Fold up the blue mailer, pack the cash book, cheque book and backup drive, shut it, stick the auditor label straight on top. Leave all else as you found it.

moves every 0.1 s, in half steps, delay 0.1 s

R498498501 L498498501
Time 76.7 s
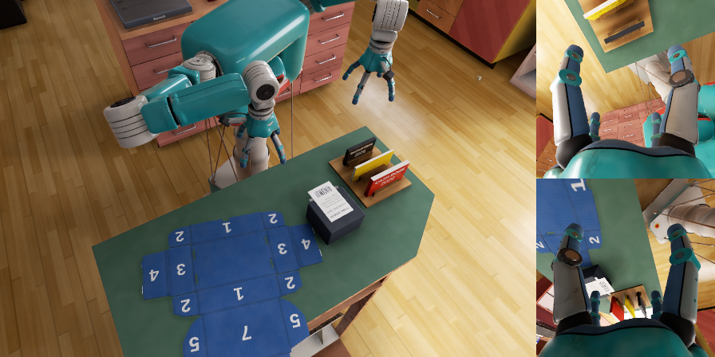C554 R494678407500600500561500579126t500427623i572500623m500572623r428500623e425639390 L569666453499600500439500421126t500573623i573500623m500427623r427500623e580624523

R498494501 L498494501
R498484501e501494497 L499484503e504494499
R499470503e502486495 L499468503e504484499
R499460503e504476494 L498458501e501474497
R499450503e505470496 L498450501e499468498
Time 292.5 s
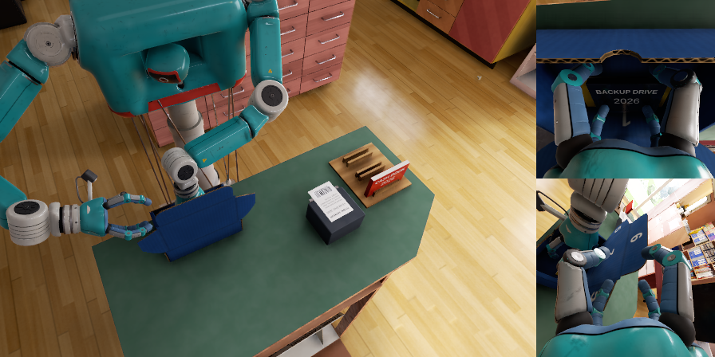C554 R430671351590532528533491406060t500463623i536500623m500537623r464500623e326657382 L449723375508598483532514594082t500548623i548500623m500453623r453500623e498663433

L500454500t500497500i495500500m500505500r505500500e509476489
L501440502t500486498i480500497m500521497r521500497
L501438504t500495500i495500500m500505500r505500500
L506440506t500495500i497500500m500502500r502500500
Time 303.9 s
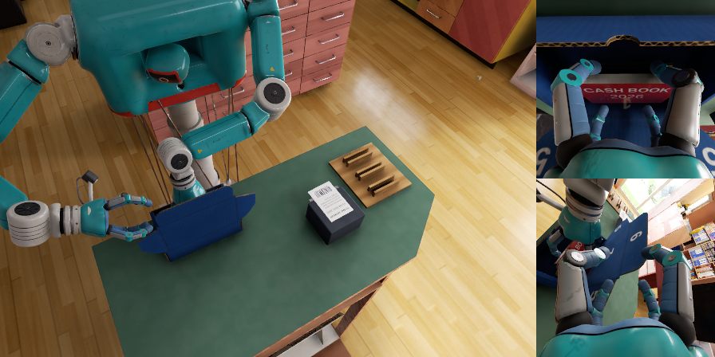C554 R431672350590533528533491406060t500463623i536500623m500537623r464500623e327657382 L449717375512596474533520592085t500549623i550500623m500451623r451500623e500660432

L496510508508500504500
L495510510508500504500
L495512510508500504500t500501500
L495512510508500504500
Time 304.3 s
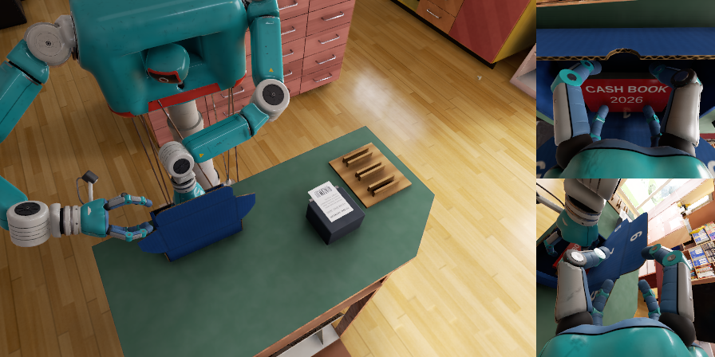C554 R431672350590533528533491406060t500463623i536500623m500537623r464500623e327657382 L449720376510597480533516593084t500548623i549500623m500451623r451500623e499662433

L496506508
hold
L499506504
hold
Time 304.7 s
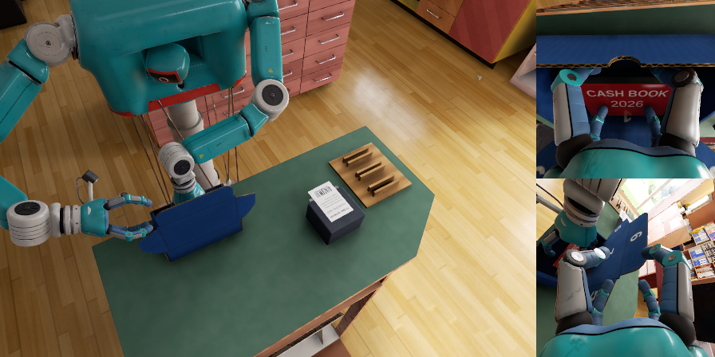C554 R431672351590533528533491406060t500463623i536500623m500537623r464500623e327657382 L448720377509598481533515593086t500549623i549500623m500450623r449500623e498662433

L501502502t500505500i504500500m500497501r497500501
L502484499t500513500i512500500m500487501r488500501
L505462496m500485500r486500500e507476489
L503446497m500491500r492500500
L497440510501502502500m500498499
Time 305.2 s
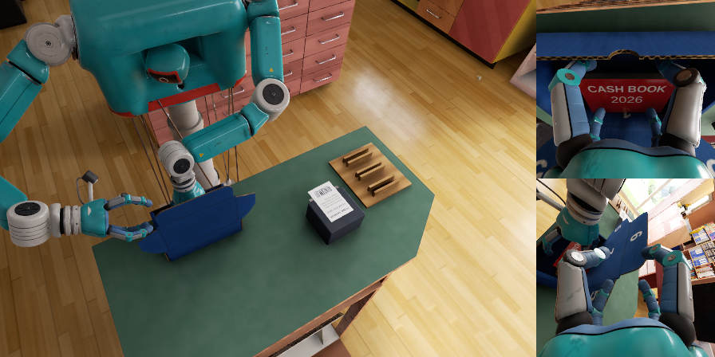C554 R431672350590533528533491406060t500463623i536500623m500537623r464500623e327657382 L448717377509598482533514593107t500560623i558500624m500439624r440500624e499660432

L488448538503516501500m500501500r501500500
L484464563503530501500
L484490571504540501500m500501500
L487516561504544499500
